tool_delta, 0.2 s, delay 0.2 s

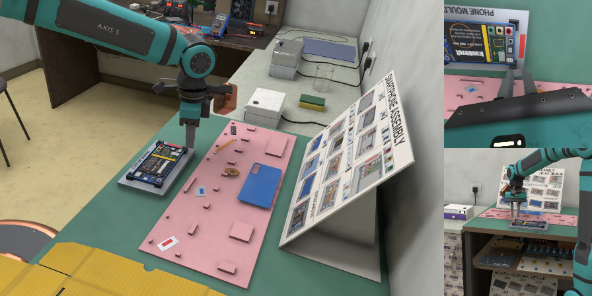R -41 475 741, 0 100 0, 2 0 100, 20. Camera 523, 5 55 83, 100 -9 0

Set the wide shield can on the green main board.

R562476506500500532497
